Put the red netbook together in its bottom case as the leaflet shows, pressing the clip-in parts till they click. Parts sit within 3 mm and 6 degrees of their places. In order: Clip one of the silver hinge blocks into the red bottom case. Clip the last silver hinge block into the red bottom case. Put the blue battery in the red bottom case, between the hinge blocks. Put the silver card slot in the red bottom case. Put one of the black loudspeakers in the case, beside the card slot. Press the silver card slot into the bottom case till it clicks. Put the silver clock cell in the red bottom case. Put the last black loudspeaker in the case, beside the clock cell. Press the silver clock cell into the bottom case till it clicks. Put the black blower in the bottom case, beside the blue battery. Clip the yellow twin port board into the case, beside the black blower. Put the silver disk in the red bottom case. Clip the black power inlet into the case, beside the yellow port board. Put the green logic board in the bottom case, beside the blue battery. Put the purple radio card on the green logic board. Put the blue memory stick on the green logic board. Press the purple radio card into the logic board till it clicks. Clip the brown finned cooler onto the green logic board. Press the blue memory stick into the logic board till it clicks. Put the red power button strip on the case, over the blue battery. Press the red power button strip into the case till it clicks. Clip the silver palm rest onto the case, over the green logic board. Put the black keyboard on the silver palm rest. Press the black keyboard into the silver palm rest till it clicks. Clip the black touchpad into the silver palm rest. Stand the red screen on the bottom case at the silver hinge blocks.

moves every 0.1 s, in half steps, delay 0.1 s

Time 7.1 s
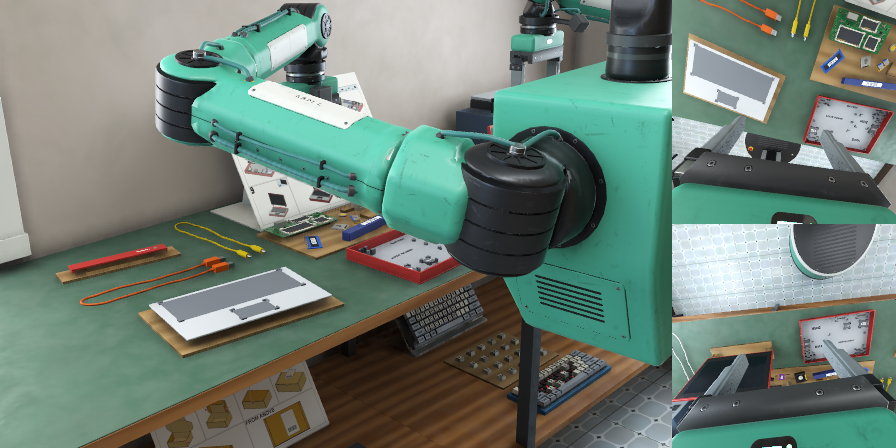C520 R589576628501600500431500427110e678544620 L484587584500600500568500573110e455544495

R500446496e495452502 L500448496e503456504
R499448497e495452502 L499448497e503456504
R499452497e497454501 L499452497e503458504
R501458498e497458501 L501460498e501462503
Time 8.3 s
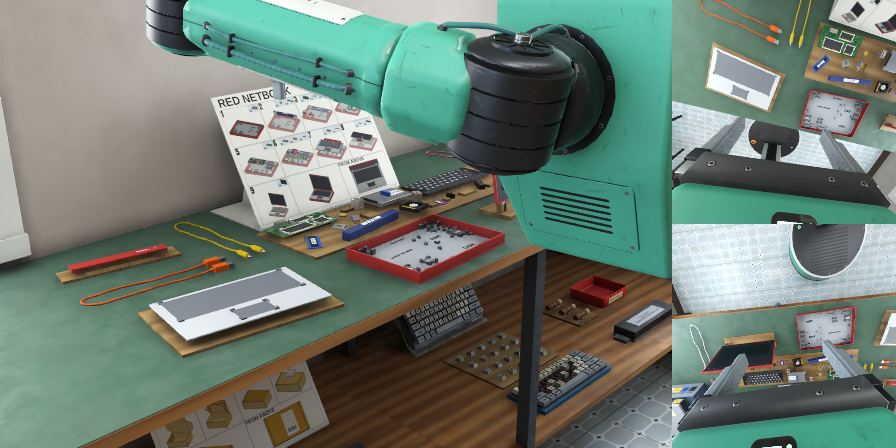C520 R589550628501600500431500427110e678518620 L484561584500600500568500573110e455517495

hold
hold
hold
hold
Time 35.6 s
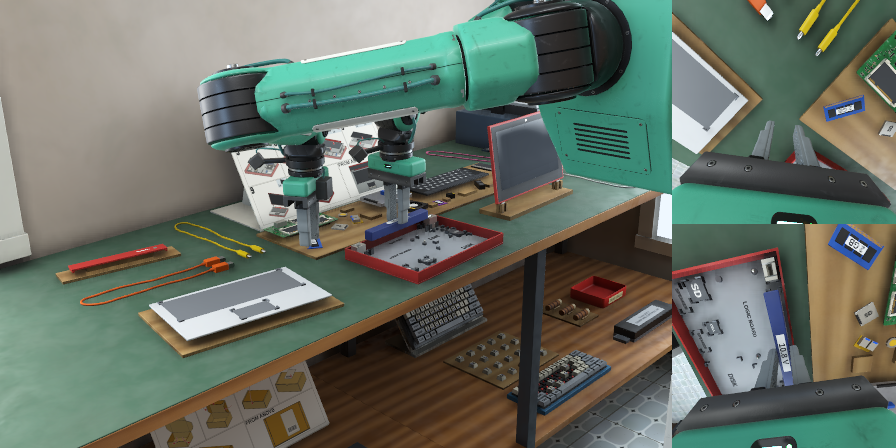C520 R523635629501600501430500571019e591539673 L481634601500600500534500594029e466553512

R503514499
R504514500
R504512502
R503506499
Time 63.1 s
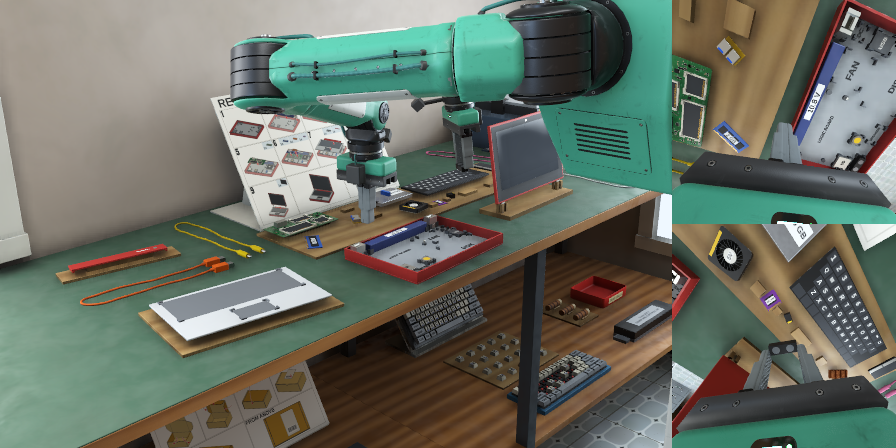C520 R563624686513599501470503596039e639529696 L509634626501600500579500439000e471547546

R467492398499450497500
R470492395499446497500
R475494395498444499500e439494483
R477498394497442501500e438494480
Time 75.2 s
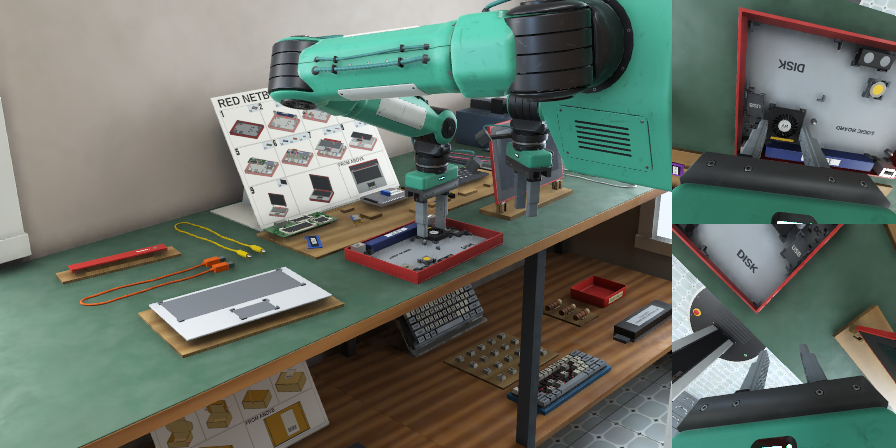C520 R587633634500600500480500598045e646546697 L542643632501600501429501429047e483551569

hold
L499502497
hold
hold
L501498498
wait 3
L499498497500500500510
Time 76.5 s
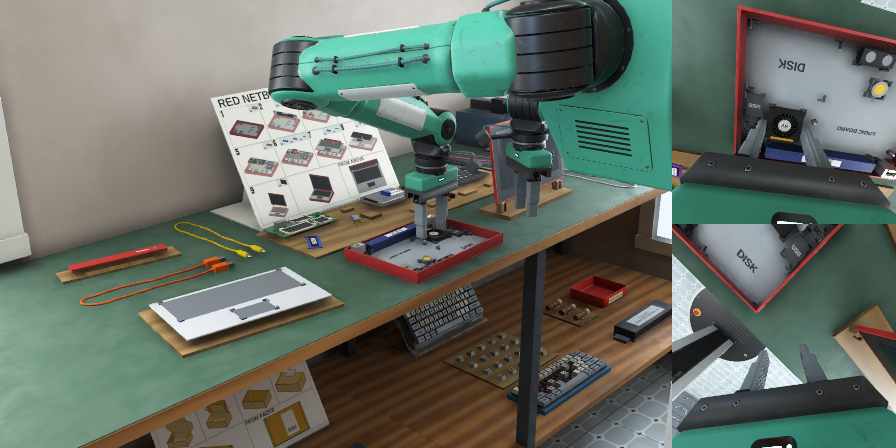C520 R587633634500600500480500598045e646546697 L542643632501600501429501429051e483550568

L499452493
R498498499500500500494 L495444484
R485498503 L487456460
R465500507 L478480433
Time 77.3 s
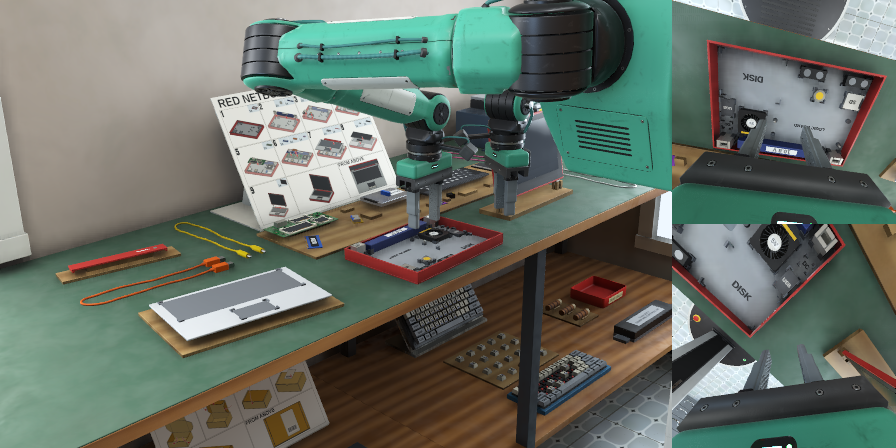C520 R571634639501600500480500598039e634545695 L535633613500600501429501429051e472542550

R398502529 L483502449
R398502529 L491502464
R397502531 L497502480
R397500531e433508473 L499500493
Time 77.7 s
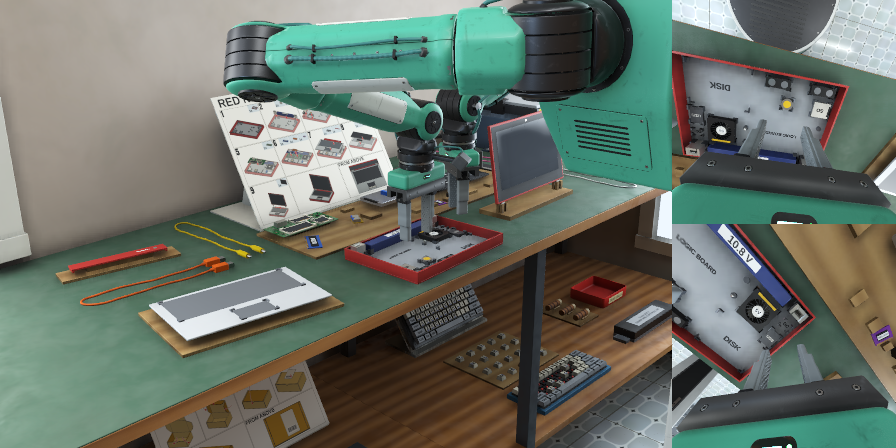C520 R549634645501600500480500598039e620547690 L531633603500600501430500429051e470542542

R400502530e430506469
R400502530
R397502531502500501500
R400500530
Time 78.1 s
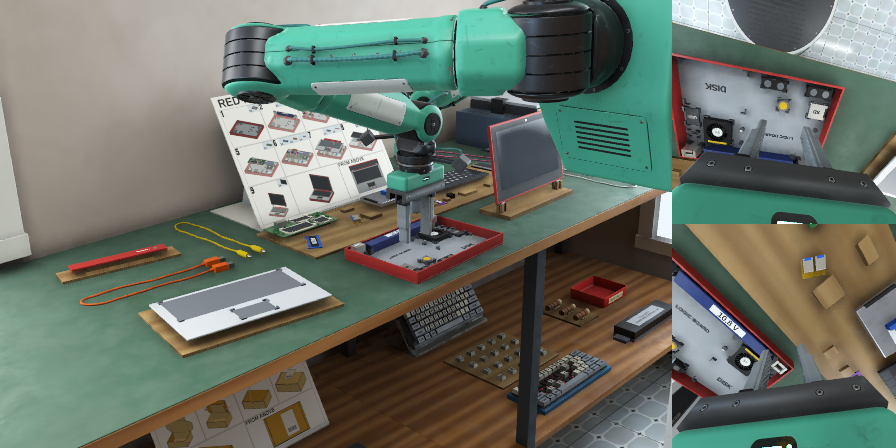C520 R526635652501600500480501598039e605549683 L531634603500600500430500429051e469542542

R408500527
R420500525
R441502519
R460500513
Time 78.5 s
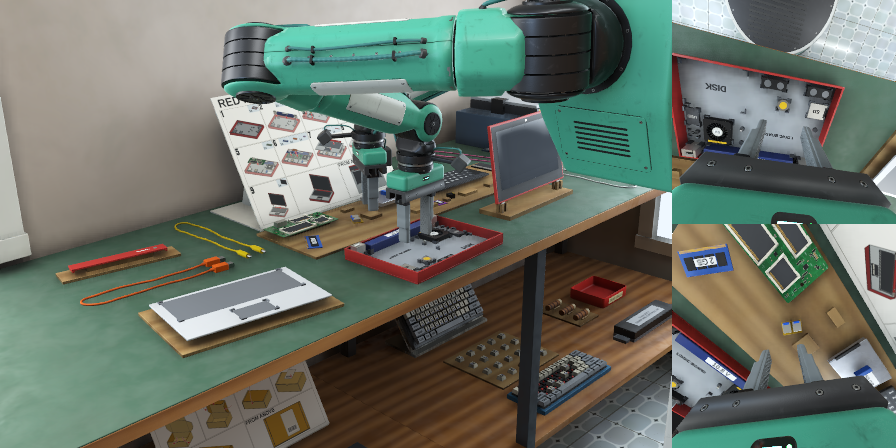C520 R507635657501600500480501598039e593552673 L531634602500600500430500429051e470542542

R480498508
hold
L503498499
R503498499
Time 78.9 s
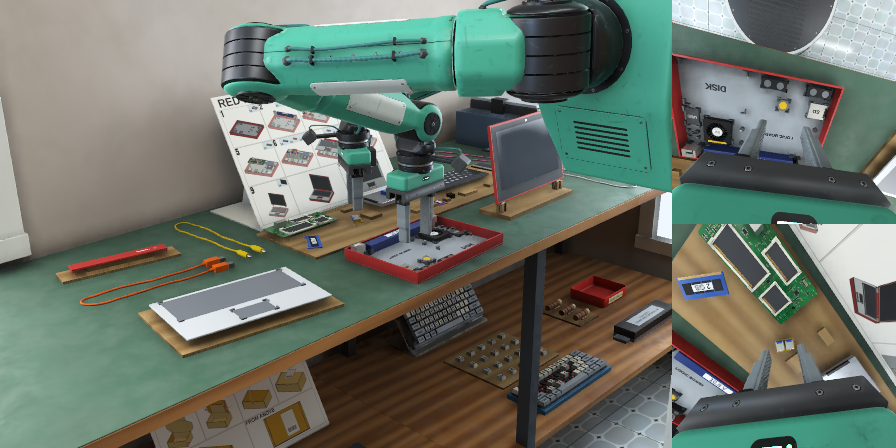C520 R503636658501600500480500598039e591553671 L531634602500600500430500429051e469542542

hold
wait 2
R504498500 L504500502
hold
hold
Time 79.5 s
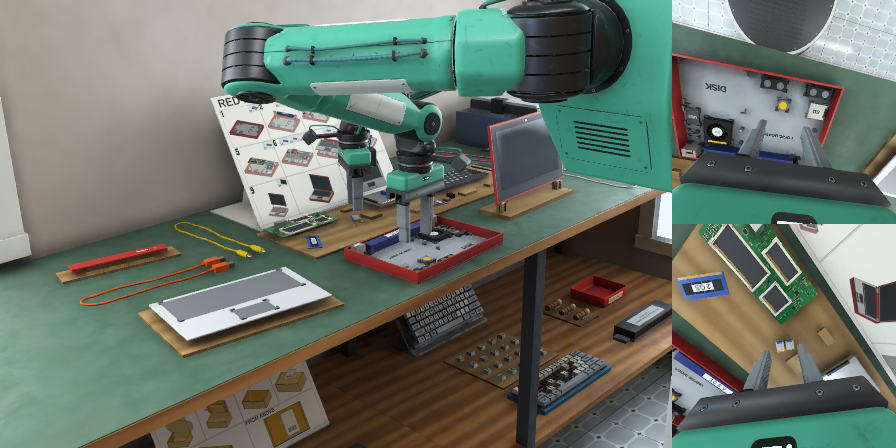C520 R503636658501600500480500598039e591553671 L531634603500600500430500429051e470543542

hold
R504508502502502501500
R504520504
R504524502
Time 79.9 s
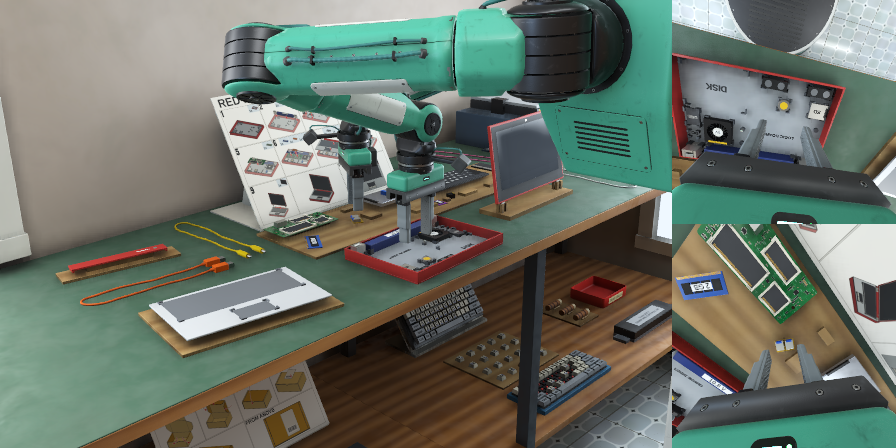C520 R503636659501600501480500598039e591553671 L531634603500600500430500429051e470543542

R503522499
R503518499
R503512499
R503506499
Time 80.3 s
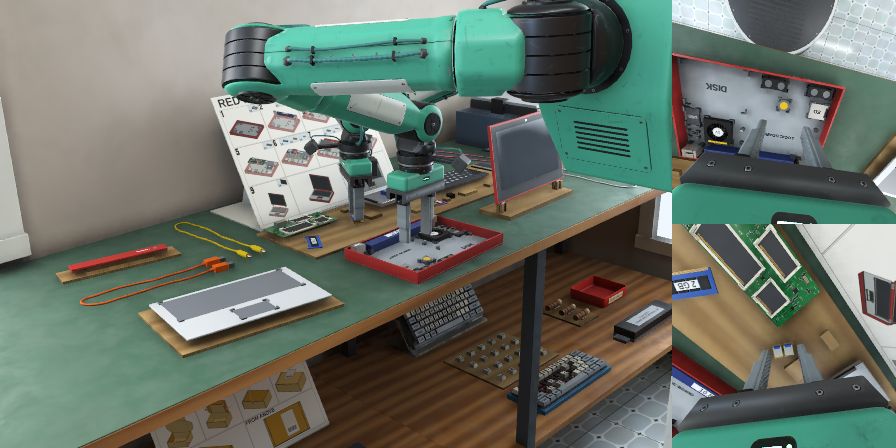C520 R503642659501600501481499598039e590556670 L531634603500600500430500429051e470543542

hold
hold
R503498499501500498480
hold
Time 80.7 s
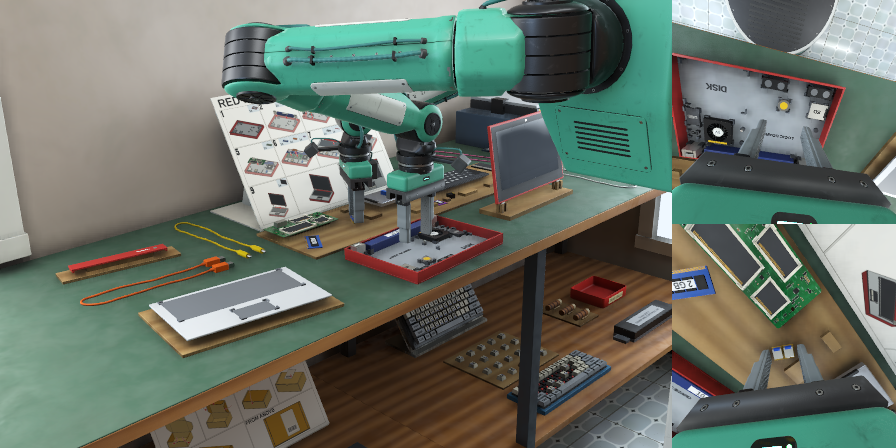C520 R503643659501600501481499598039e590557670 L531634603500600500430500429051e470543542

hold
R502496501
hold
hold
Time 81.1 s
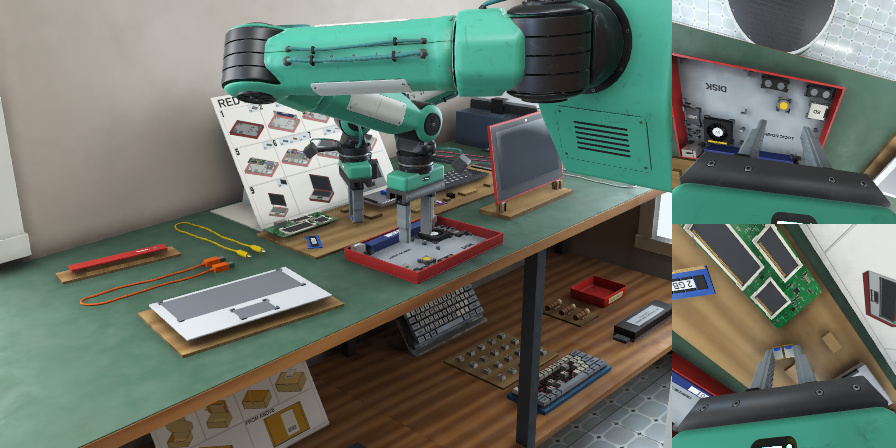C520 R503642659502600501481499598028e590556669 L531634603500600500430500429051e470543542

hold
R503478499 L497494483
R505456498499502502500 L491490464
R507442495499512502500 L488488449
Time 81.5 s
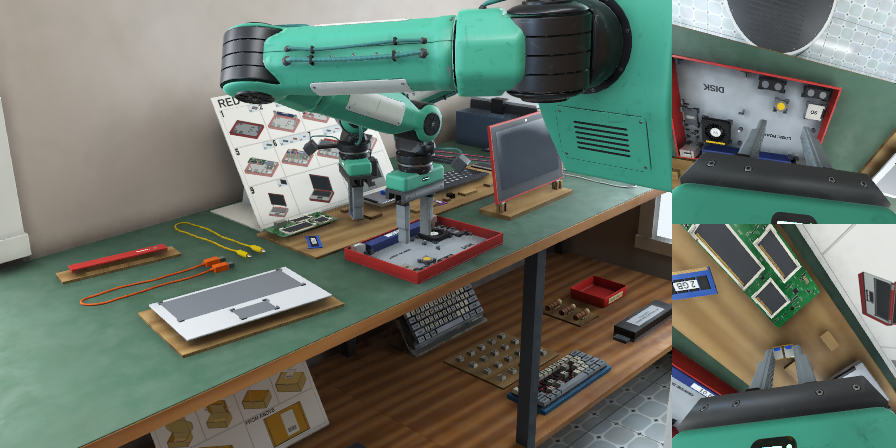C520 R503638659501600501481499598028e591554671 L530633599500600500430500429051e468542539

R514444485500524500500 L486488444
R529464474500550500500 L489490452
R541486463498574499500 L493492465
R549500457498586499500 L497496483
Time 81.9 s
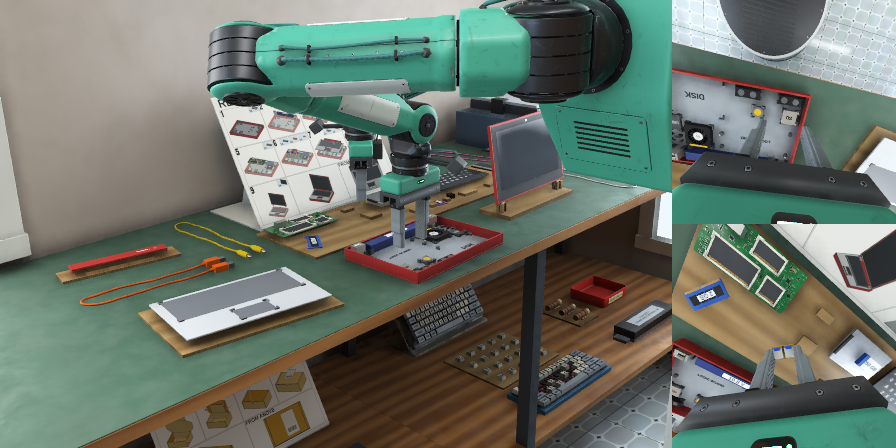C520 R507631655501600501509499600028e593549674 L527631590500600501430501429051e466541530

R549506456497592501500e519496516
R550510454497594501500 Le500494504
R549508451498594499500
R549508451498594499500
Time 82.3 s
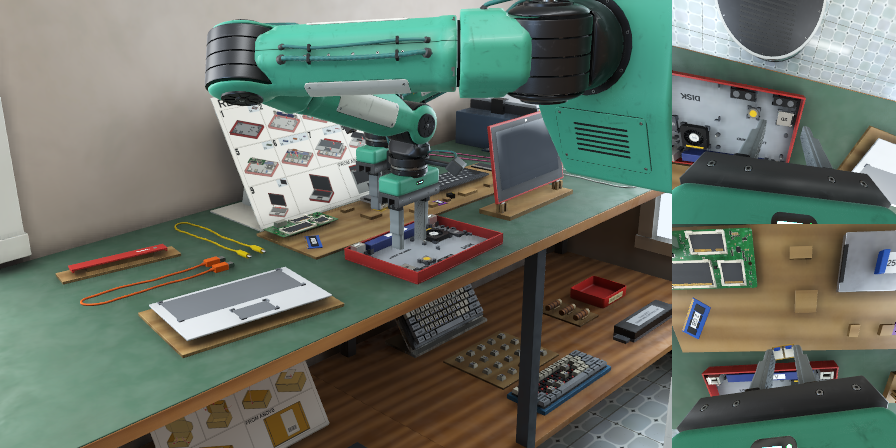C520 R519632644500600500575500566028e599548679 L527631589500600501430500429051e466539528

R549508451500596500500
R550508454500596500500
R550508454498592499500
R546508458498584499500
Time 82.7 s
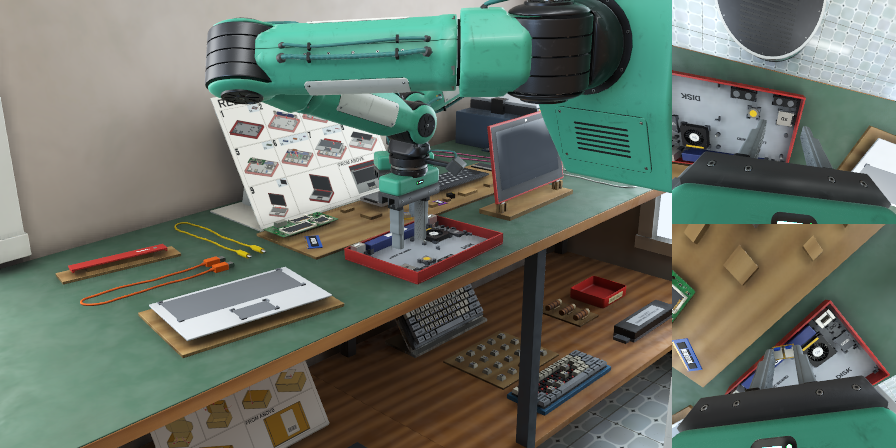C520 R529635634499600501600501502028e603550681 L527631589500600500430500429051e466540528

R539506464500574500500
R529504474501556498500
R520502483499536497500
R509500491498518499500
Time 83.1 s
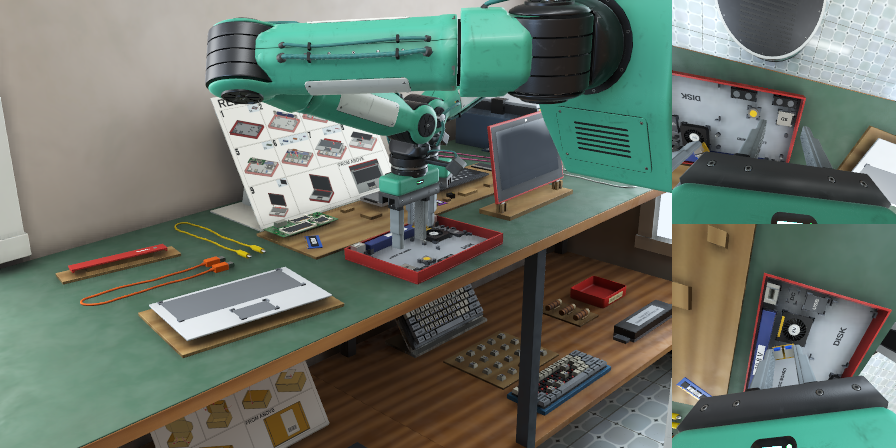C520 R535636628500600501592500460028e605553682 L527631589500600500430500429051e466540528

hold
R503498499
hold
R503498499502500501500 B500500499
B499504491
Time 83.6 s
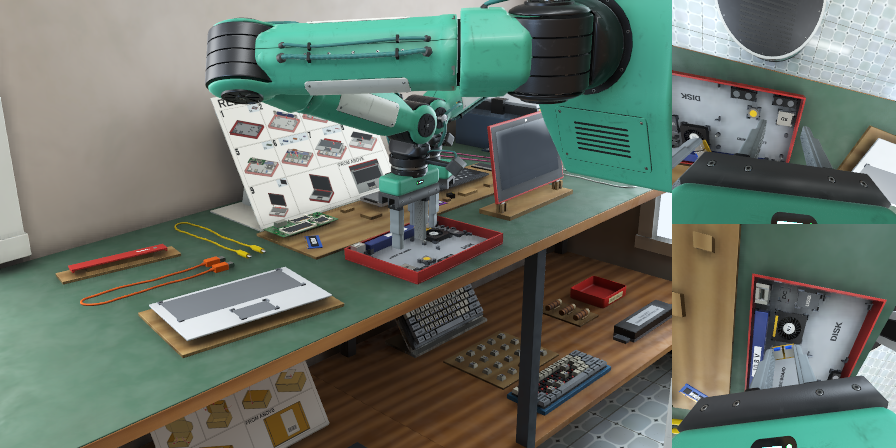C520 R535636628500600501591500458028e605553682 L527631589500600500430500429051e466540528

B499512475
B499520458
B498525445
B498529437
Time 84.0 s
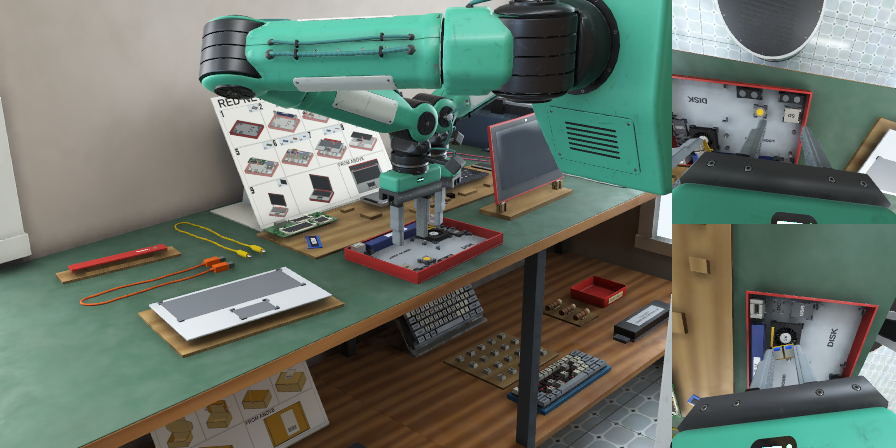C520 R541636632500600502585501448028e616553677 L528631594500600500422500437051e460540541

B498531434
B498530435
B498526442
B498521455
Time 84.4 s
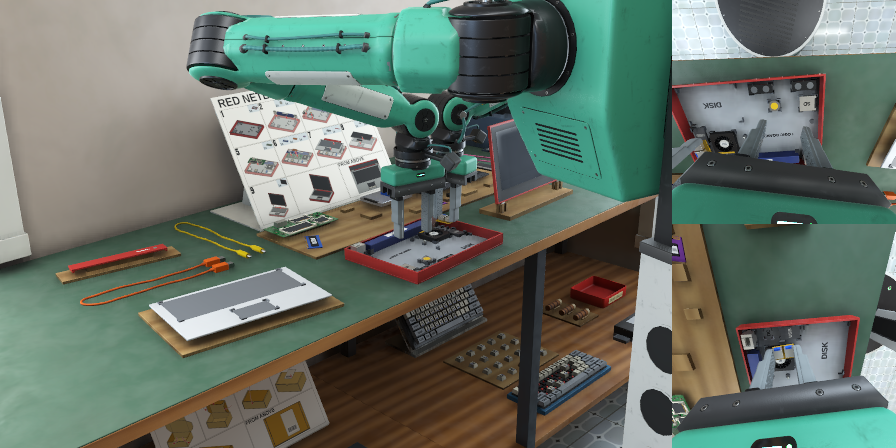C520 R550636637501600502574501432028e632553667 L530631602500600500412500453051e454540562

B499514470
hold
hold
hold
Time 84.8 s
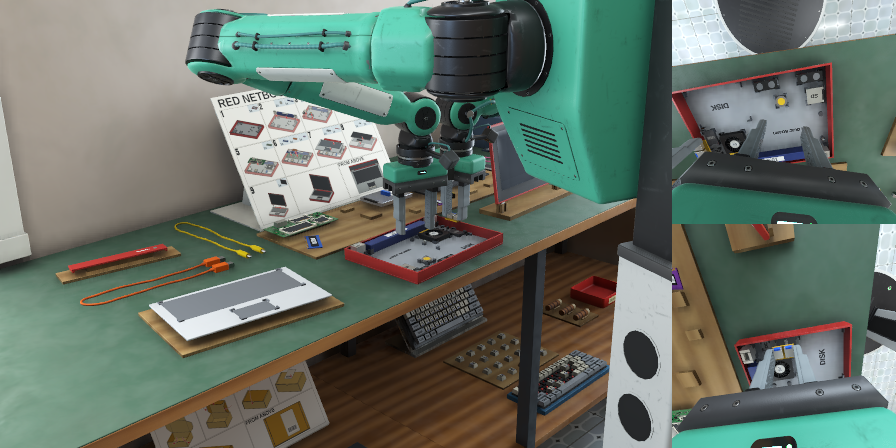C520 R553636638501600502570501429028e637553664 L531631604500600500409500458051e453540569

hold
hold
hold
hold
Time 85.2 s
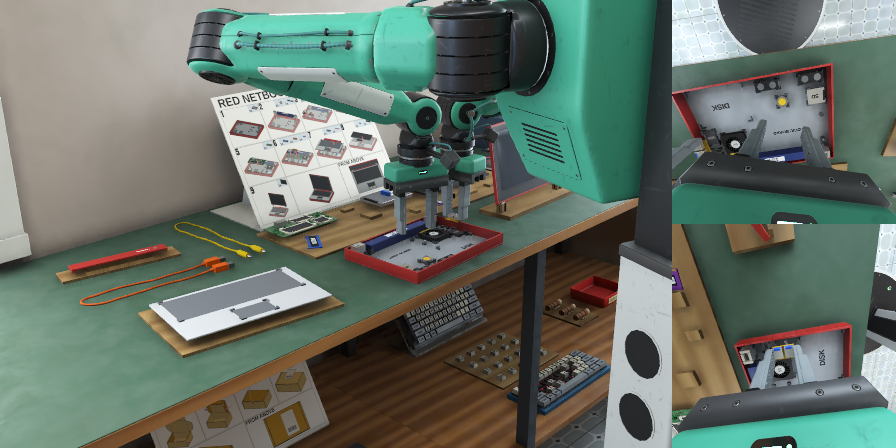C520 R553636638501600502570501429028e637553664 L531631604500600500409500458051e453540569

hold
R504508496
R508520493497498501500
R507522495
R503518499500500500500
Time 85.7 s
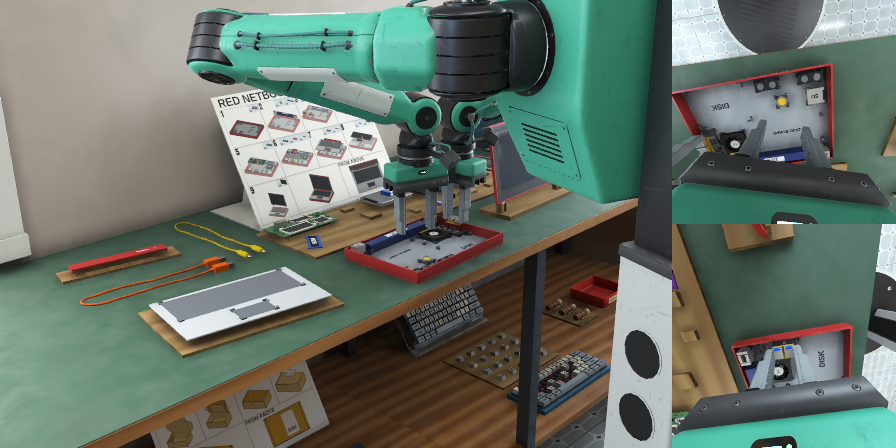C520 R554639637500600500571500429028e637555664 L531631604500600500409500458051e453540569

R500514500
R501514498
R504518497
R503522499
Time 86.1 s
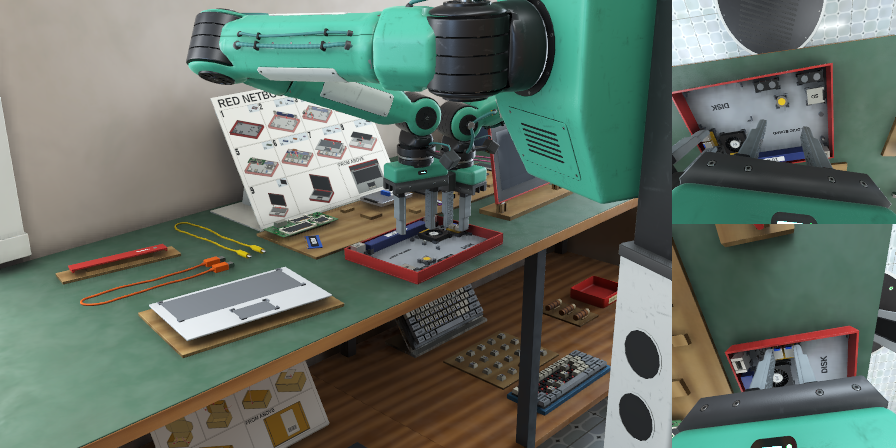C520 R553642637501600501571500429028e636557663 L531631604500600500409500458051e453540569

R503530499
R504538497
R504538497
R504534497
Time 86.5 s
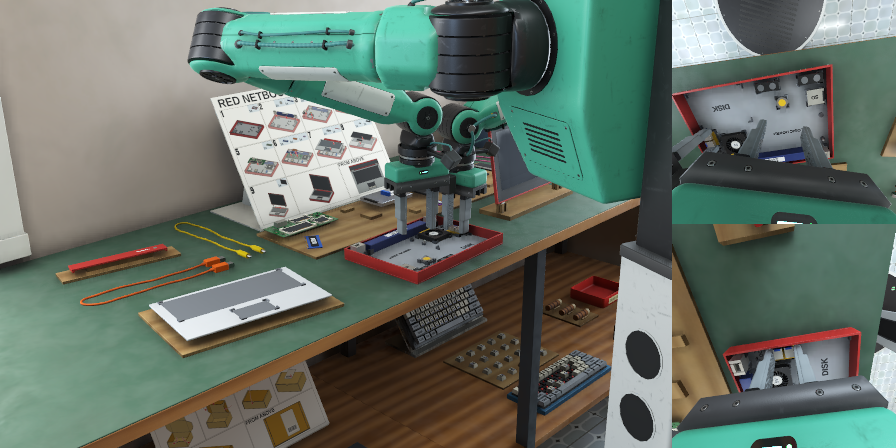C520 R553643637501600501571500429028e636558663 L531631604500600501409500458051e453540569

R504518497
R504500497499500502510
R504496497499500502505
R504496497
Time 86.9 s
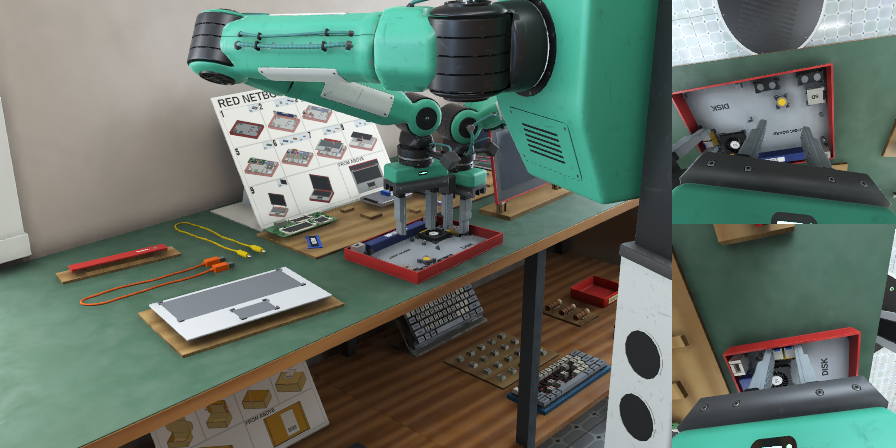C520 R553643638501600501571500429037e637558663 L531631604500600500409500458051e453540569

hold
hold
hold
hold
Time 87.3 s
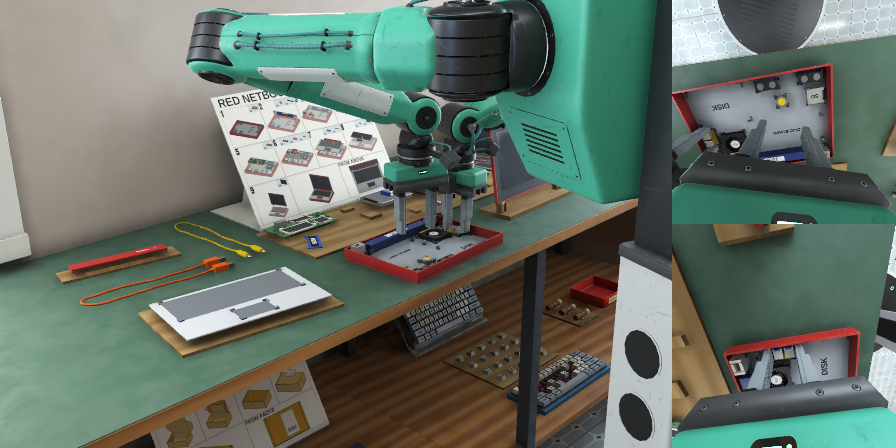C520 R554643637500600501571500429033e637558663 L531631604500600500409500458051e453540569

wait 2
R503478499
R503456499
R500442500500494500500e499462506
R499442502500486500500 L502498501500500500467
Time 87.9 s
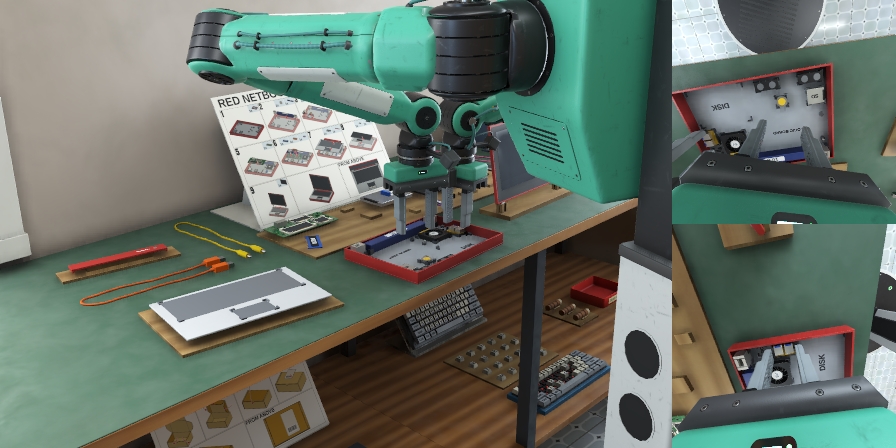C520 R554638637500600501571500429033e638555664 L531631604500600500409500458051e453540569

R498458508500464500500 L500500518500498500500
R498478521500442500500 L498500539500496500500
R496488543500424500500 L495502567500492500500
R495492563500414500500 L493502589500490500500
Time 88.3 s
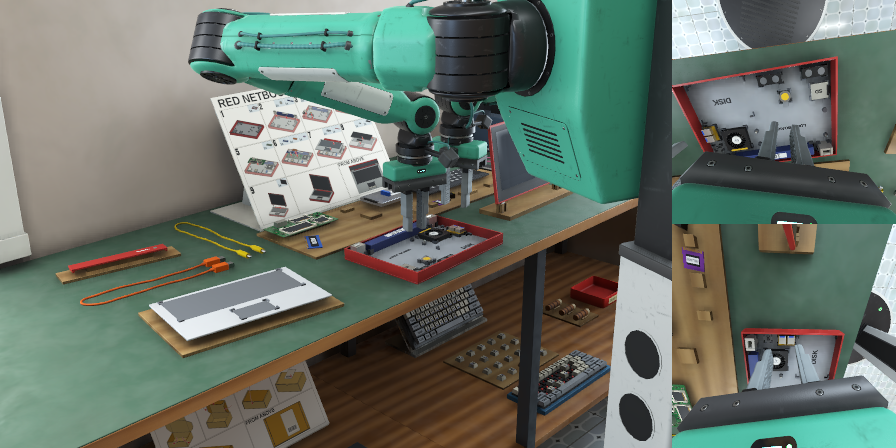C520 R553629641500600500590500456033e638548665 L530631610500600500410500456018e455540572

R498496580502408501500 L491504598500490500500
R501496590502406501500 L490502603502490501500e533500546
R508496596502406501500 L490502603502490501500
R516498598502406501500 L492502604502488501500
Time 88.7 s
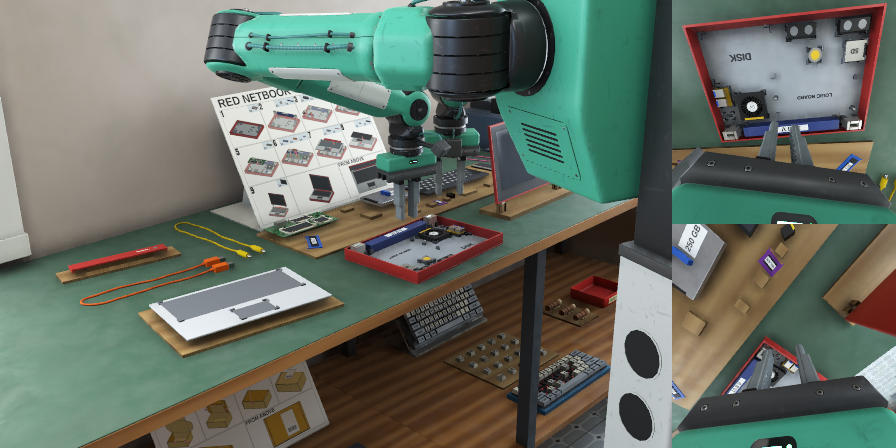C520 R552628656501600500599499514033e640546666 L528632629500600500413500450018e459540578

R526502594502406501500 L490504603502488501500
R534502589502406501500 L490502603503490499500e544516547
R544504581502406501500 L491502601503490499500e549514549
R552506574502406501500 L491502601502488501500e553516549
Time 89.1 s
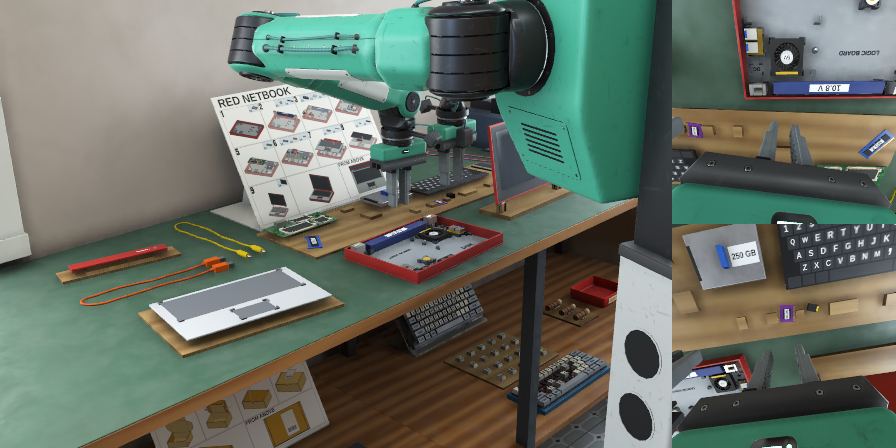C520 R558629679501600500560499580033e646546666 L526633655501600500418500442018e470543591

R557510569502404501500 L490502603502488501500e560520550
R553510567502406501500 L489502602502490501500
R544508563501416503500 L491502589502492501500
R535508556499428502500 L493502575503492499500
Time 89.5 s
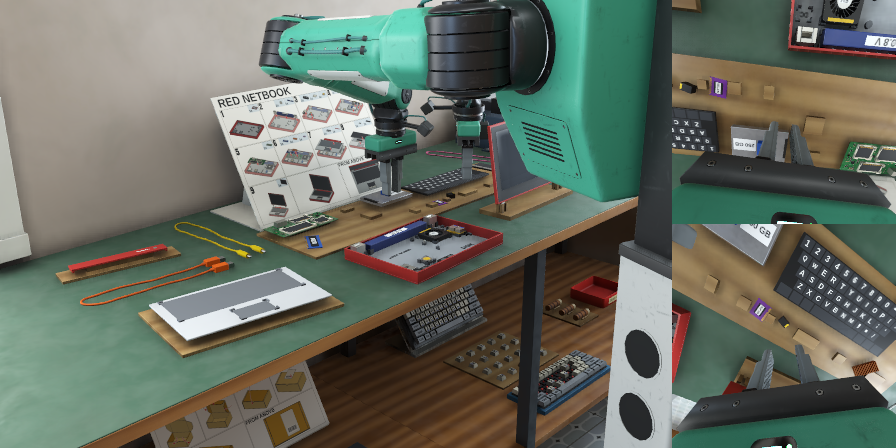C520 R569631694500600500495500600033e654547667 L523635677500600499423500436018e482547601

R523504543500446500500 L494500555503494499500
R514502530500464500500 L495500536502496501500
R507500513500480500500 L496498516
hold
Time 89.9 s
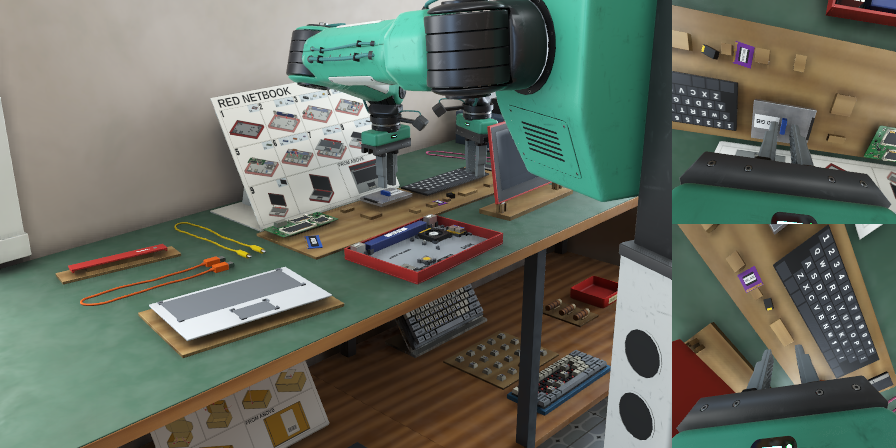C520 R574632703500600499460501592033e655548667 L522635688501600500426501433018e489550605

hold
hold
hold
hold
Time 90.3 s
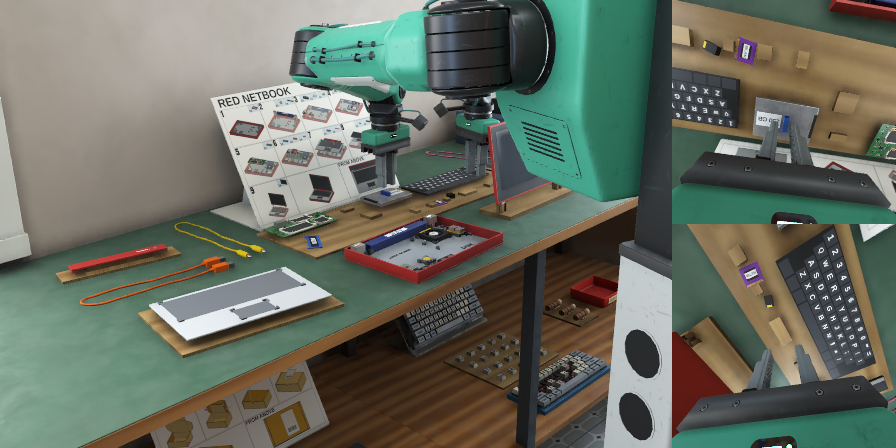C520 R574633703500600499459501591033e655548667 L522635688501600500426501433018e489550605

R498498499
hold
hold
hold
L498510495
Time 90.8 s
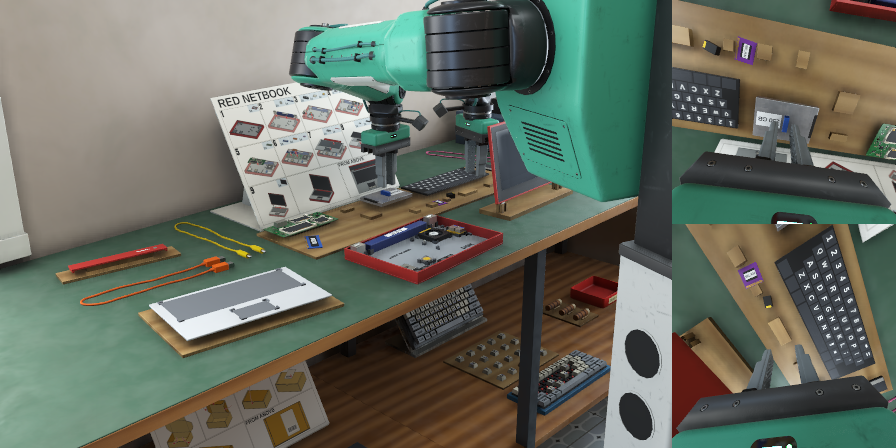C520 R574633703500600499459501591033e654549667 L522635688501600500426501433018e489550605

L496522494
L497524496
L499518497
Le509504505
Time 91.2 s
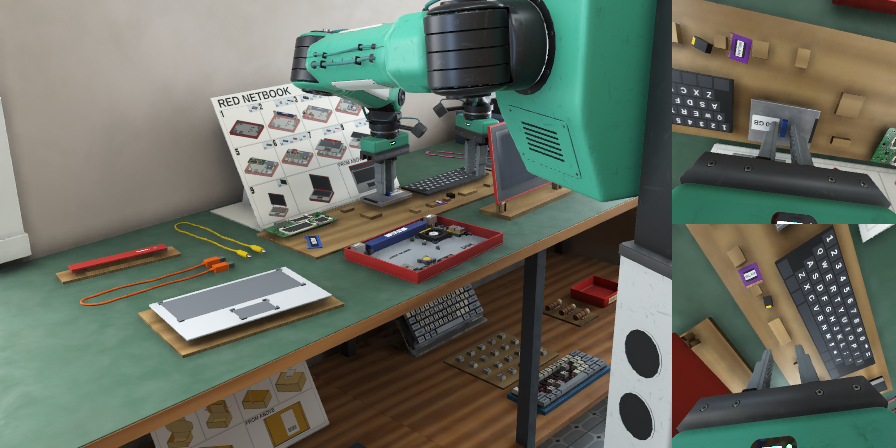C520 R573633703500600499459501591033e654549667 L522640688501600500426501433018e490553605

L499502497
hold
R499496497 L501498498500500500482
hold
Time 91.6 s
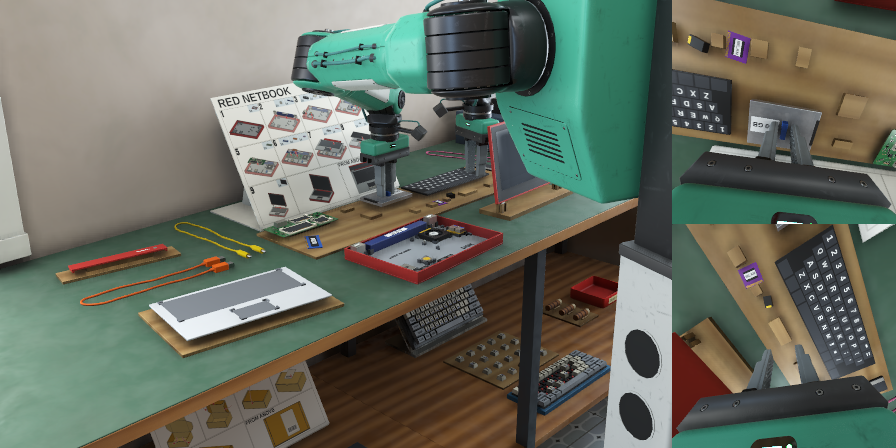C520 R573632703500600499459501591033e654549667 L522641688501600500426501433014e490553605

L499496497
L499496497
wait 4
L500496496
hold
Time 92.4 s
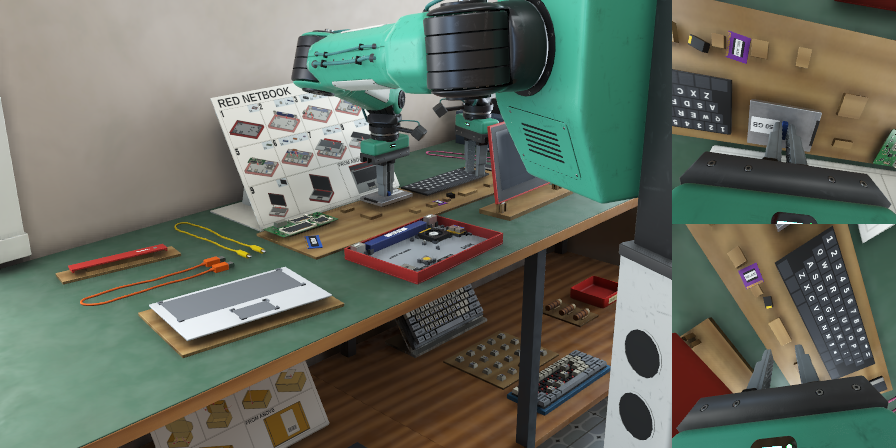C520 R573632703500600499459501591033e654549667 L522640688501600500426501433007e490553605

hold
hold
L501474498
L503454495
L508444479
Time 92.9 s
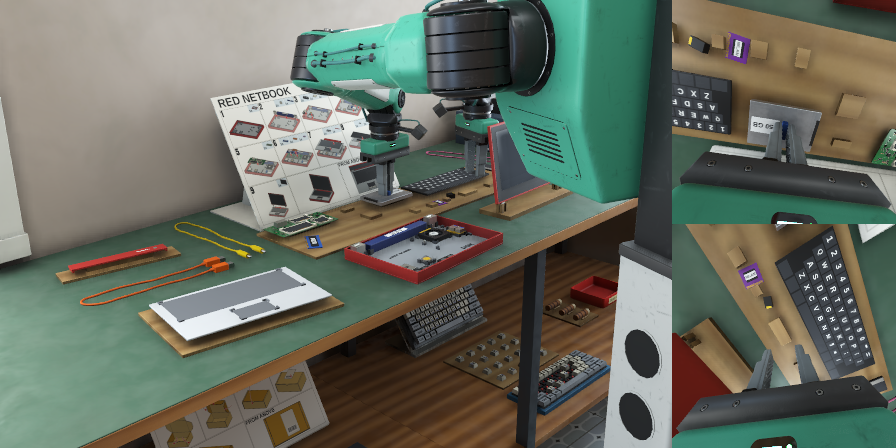C520 R573633703500600499459501591033e654549667 L521637688500600500426501433007e489550604

R498498495502500501489 L519452458500498500500
R483498485503500499500 L533472431e463472479
R464500473 L546496409e464480477
R446502461503500499500 L552506398498498499500e467486477
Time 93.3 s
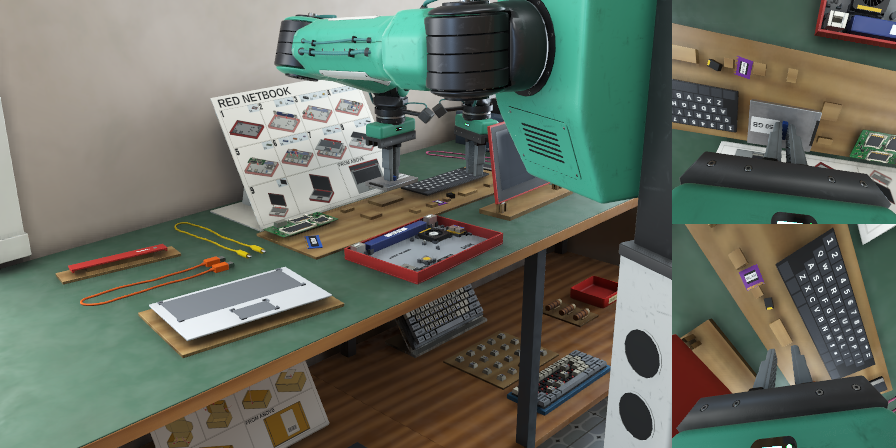C520 R571633701500600500459500591022e652549666 L527630677500600501427501432007e480543599

R438504455503500499500 L552510397
R447504462 L552510398
R463500475501500498500 L552510398497498501500
R482498486 L554508397e488502489
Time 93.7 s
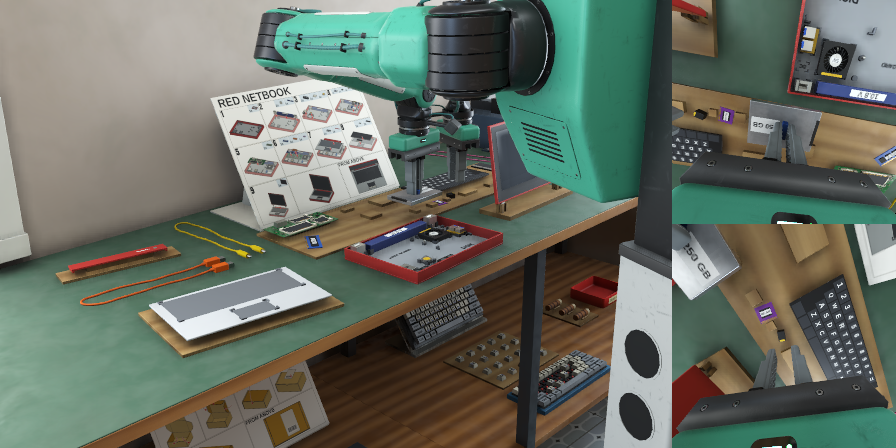C520 R560634694501600501459499591022e644549666 L537631658500600501427501431007e475542596

L554510397500498500500e496502496
L553510399500498500500e500500500
Re496498500 L552508401e504506502
L549506408497498501500
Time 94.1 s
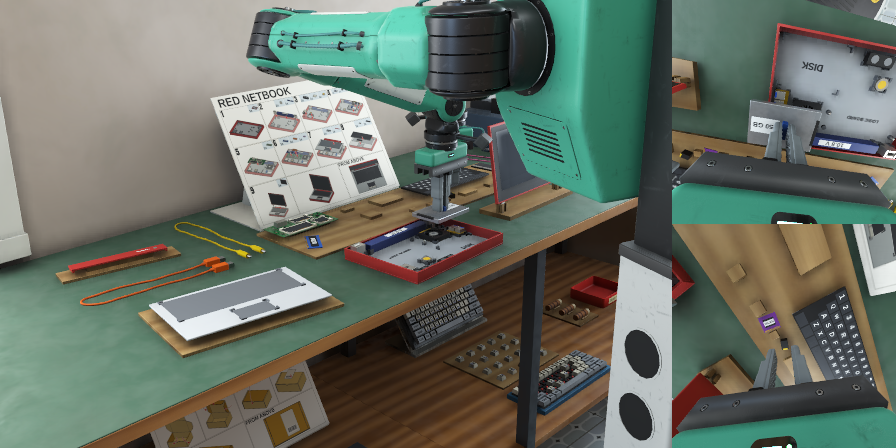C520 R558634693501600501459500591022e642550665 L548633637500600501429501430007e473542594

L541506420
L531506439
L520502461
L510500480
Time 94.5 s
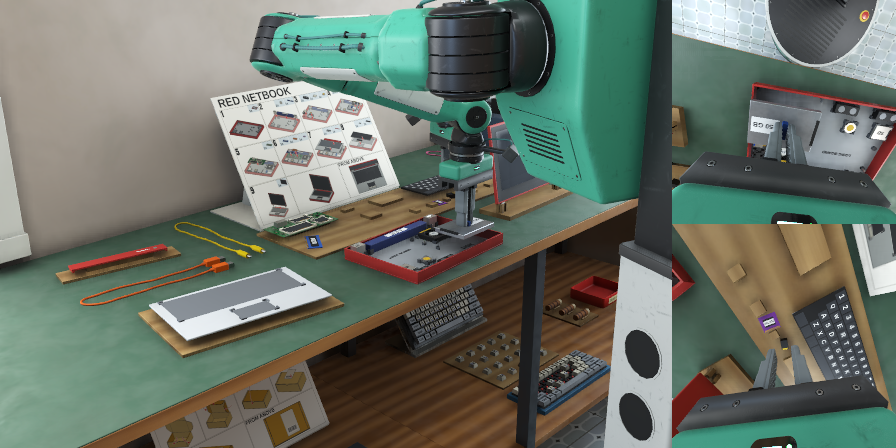C520 R558634693501600501459500591022e642549666 L557635619500600500429500429007e475545595

hold
hold
L501498498
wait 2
L501500498
hold
